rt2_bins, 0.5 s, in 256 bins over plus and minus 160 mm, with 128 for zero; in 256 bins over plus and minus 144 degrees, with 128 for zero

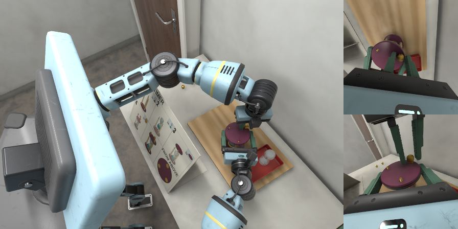R 613 188 133, 16 98 -14, 99 -17 -1, 95. L 646 203 163, 0 1 -100, 100 -5 0, 27. Base. Camera 402 -124 886, -4 50 -86, 99 -9 -10

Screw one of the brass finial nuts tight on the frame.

0 128 128 128 128 128 128 60 128 128 128 128 128 183 194 128 128 128
